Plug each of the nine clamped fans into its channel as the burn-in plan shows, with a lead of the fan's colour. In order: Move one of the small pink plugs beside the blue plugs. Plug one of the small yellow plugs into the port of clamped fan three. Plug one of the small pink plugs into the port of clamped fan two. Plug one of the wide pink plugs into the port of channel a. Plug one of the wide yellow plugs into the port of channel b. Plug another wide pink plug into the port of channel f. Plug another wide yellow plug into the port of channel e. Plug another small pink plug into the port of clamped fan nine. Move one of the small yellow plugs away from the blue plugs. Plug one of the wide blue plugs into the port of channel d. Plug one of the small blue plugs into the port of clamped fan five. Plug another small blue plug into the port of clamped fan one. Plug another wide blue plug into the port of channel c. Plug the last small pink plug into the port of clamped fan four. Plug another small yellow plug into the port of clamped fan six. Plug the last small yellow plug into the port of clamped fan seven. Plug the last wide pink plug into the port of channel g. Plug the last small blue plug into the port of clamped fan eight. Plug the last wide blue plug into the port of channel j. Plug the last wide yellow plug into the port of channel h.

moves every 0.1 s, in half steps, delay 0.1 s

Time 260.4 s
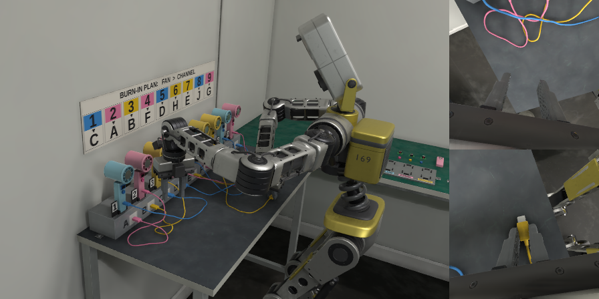C523 R557701617528587542583500445016e556625659 L469660533500600500588500548042e522614484

R496458503500510500500e502474510
R493460509500520500500e505476517
R491468520500536500500e510482533 Le500502500
R489476530500550500500e516488544
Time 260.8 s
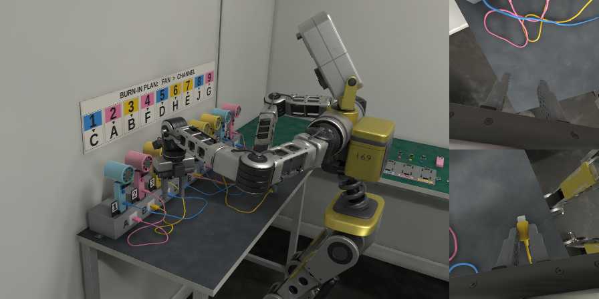C523 R556692618532587538577500436016e557620664 L469660533499600500588500548042e522613484

R486476539502558500500
R487476541500564498500
R487476541500564498500
R487476541500564500500
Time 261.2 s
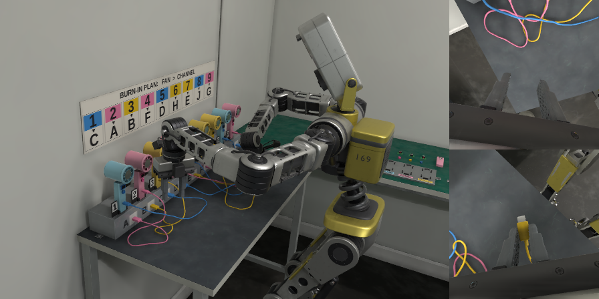C523 R553688626545586523545500411016e561619673 L469660533499600501588500548042e522614484

R487476541502564500500e538486554
R487476541502564500500e539484552
R486480539500564500500e546492553
R486482539500564500500e550496552
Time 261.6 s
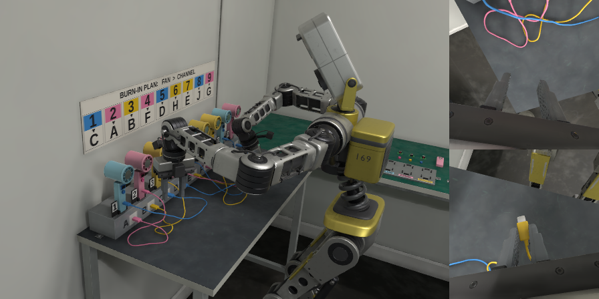C523 R550683635551586499497500400016e570616686 L469660533500600501588500548042e522614484

R487484541500564500500e551494546 Le500500500
R487488541500564498500e552496544
R485492541500564498500e553498540
R485496541500564500500e557496537
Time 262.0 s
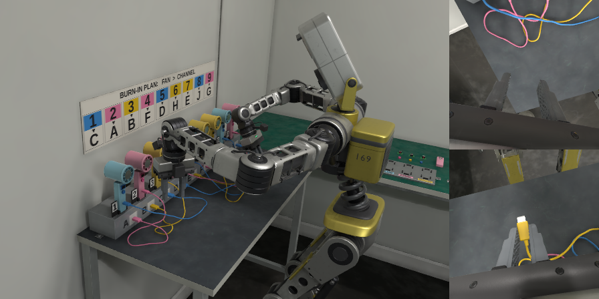C523 R547679644544586474449500414016e581615696 L469660533500600500588500548042e522613484

R487500541500564500500e557502535
R486500539500562500500e560502532
R487500541500562500500e560498528
R487500541500564500500e561500526
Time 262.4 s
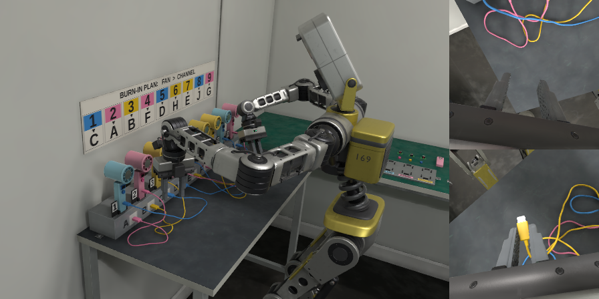C523 R544678653527586456414500448016e594615704 L469660533499600501588500548042e522614484

R487500541500564500500e561500522
R487500541500564500500e560496518
R487500541500564500500e555498515
R487500541500564500500e553496511
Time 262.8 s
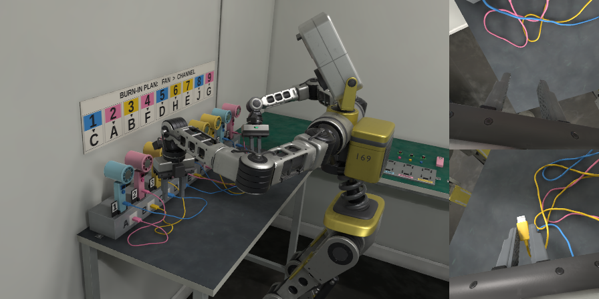C523 R541678663499586449400500502016e610615710 L469661533500600500588500548042e522614484

R487502541498564500500e552496509
R485502541500564502500e552496507
R487506541500564500500e545494504
R487508541500564500500
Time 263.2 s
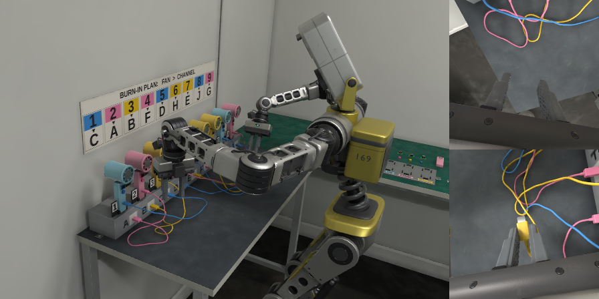C523 R538679672474585455413499549016e621614711 L469660533500600500588500548042e522614484

R487512541500566500500
R487514541500566500500
R487516541500564500500
R487518541500564500500
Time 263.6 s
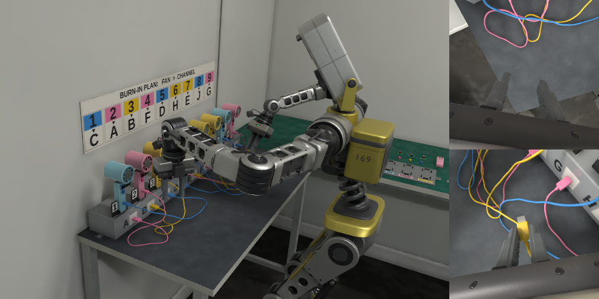C523 R535682681455585473447500585016e627614711 L469660533499600500588500548042e522614484

R487520541500566500500
R487520541500566500500
R485520541500566500500e478504500
R485520541500566502500e474506500
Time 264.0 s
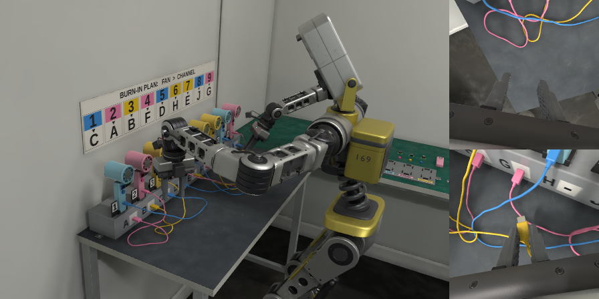C523 R532686690448585497494500600016e624614711 L469660533499600500588500548042e522614484

R486518539500562502500e469510499
R486518539500558500500
R479518534500544500500
R471516529500528500500
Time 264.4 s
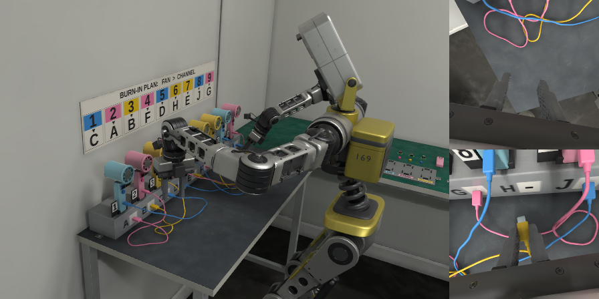C523 R528690699451585520538500593016e617617711 L469660533500600500588500548042e522613484

R466516524500514500500
R469514518
R481508509
hold
